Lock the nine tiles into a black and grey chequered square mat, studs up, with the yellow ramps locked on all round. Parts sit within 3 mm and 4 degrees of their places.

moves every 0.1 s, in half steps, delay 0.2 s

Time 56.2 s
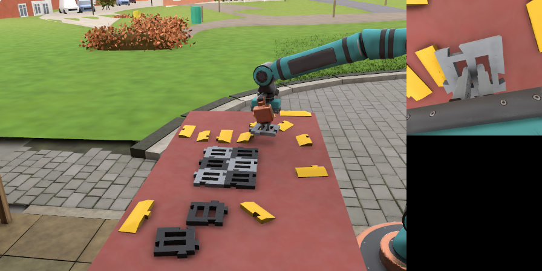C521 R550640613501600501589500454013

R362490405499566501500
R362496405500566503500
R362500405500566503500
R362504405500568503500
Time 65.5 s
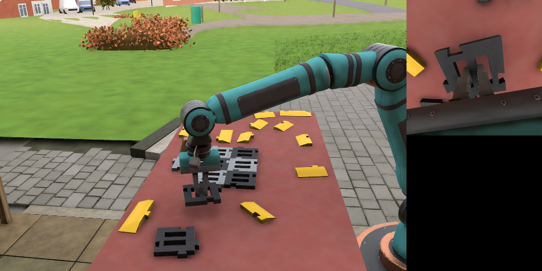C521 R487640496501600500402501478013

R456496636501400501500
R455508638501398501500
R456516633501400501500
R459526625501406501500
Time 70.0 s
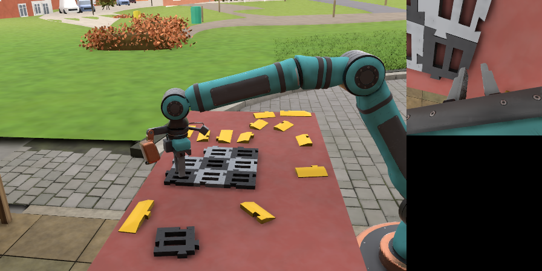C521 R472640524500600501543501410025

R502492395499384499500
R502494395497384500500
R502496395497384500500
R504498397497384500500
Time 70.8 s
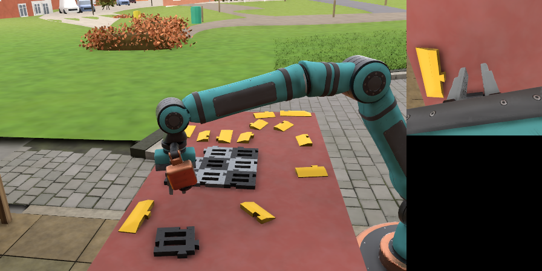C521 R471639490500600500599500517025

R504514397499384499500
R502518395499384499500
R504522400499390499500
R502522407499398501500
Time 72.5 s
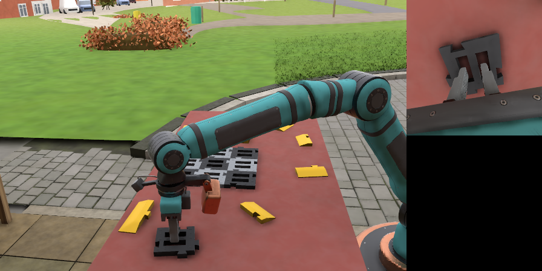C521 R471648453500600500499500600025

hold
hold
hold
R501496501500500500475
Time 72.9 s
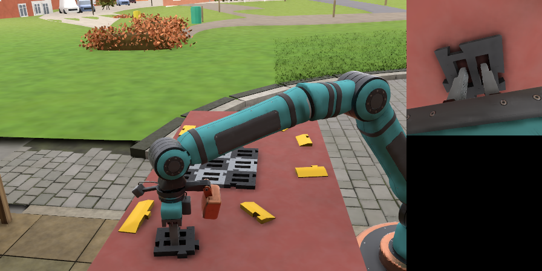C521 R471652453500600500498500600025

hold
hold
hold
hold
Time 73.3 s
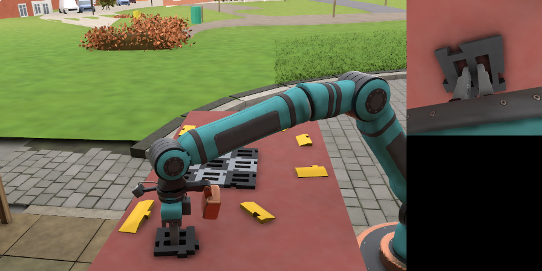C521 R471652453500600500498500600013

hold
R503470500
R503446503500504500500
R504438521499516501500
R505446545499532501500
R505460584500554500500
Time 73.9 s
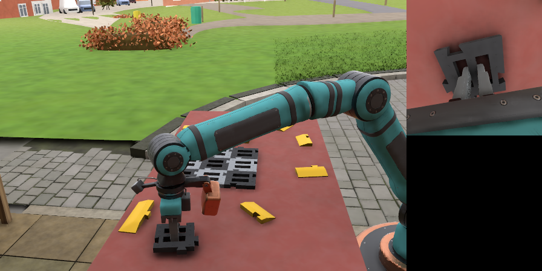C521 R471646454500600500501500600014

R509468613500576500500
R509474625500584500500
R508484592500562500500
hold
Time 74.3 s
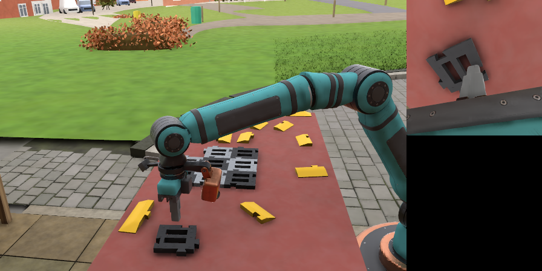C521 R472641469500600500536500593000

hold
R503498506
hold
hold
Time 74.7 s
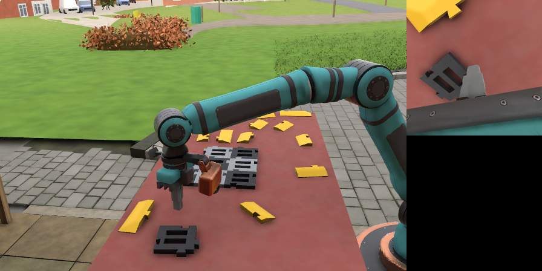C521 R473641475500600500549500587000

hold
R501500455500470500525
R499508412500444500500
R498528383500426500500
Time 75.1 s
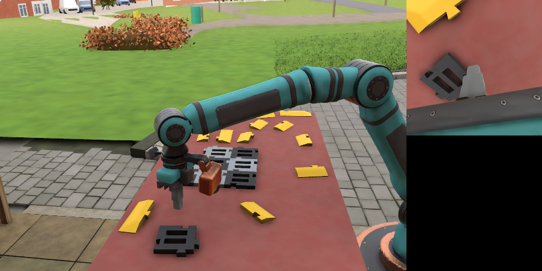C521 R473640475500600500549500587000

R498542388500430500500
R499536424499450501500
hold
hold
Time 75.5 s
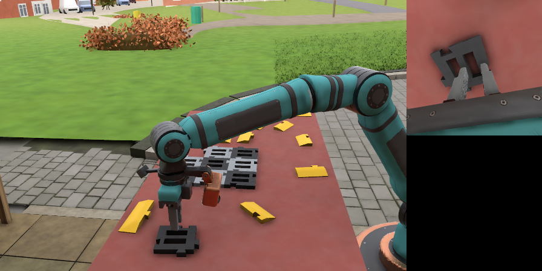C521 R472645458500600500514500599025

R504498496
hold
hold
R501496501500500500500
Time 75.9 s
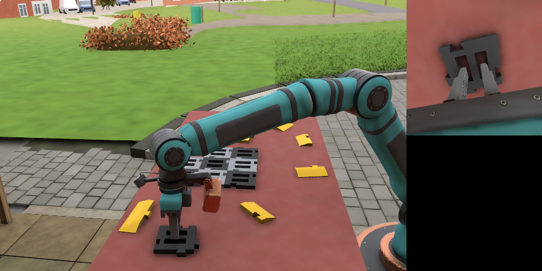C521 R472647455500600500506500600025

R501498501
R501504501
R501514501
R501520501
R501522501
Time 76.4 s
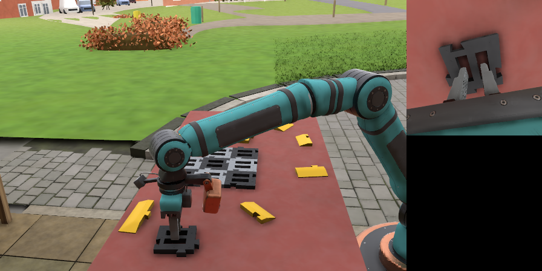C521 R472648455500600500506500600025

R501516501
R501508501
hold
hold
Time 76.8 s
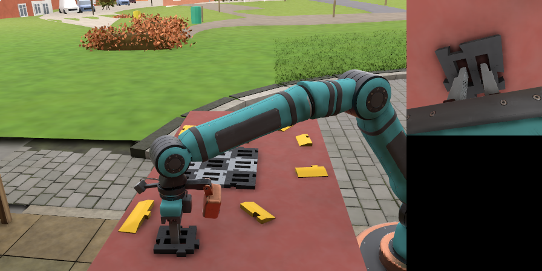C521 R472652455500600500506500600025

R501498501500500500475
hold
hold
hold
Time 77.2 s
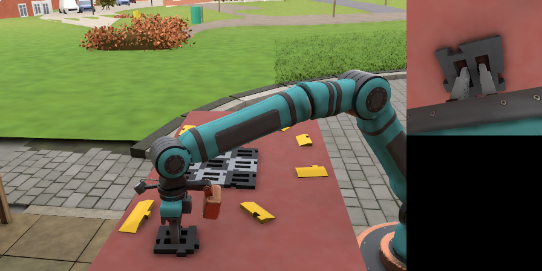C521 R472652455500600500506500600013

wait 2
R503470500
R503446503500502500500
R504436521500514500500
R505446545500530500500
R507460582500554500500
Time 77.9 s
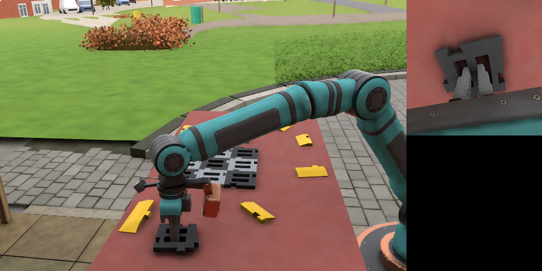C521 R472649455500600500506500600013

R508468612500574500500
R511472639500592500500
R511476653500602500500
R512478660501608501500
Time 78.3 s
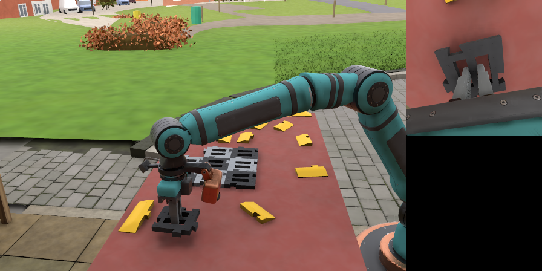C521 R472642468500600500536500593013

R512482663501612501500
R514484664501612501500
R512488666500612500500
R512492666500612500500
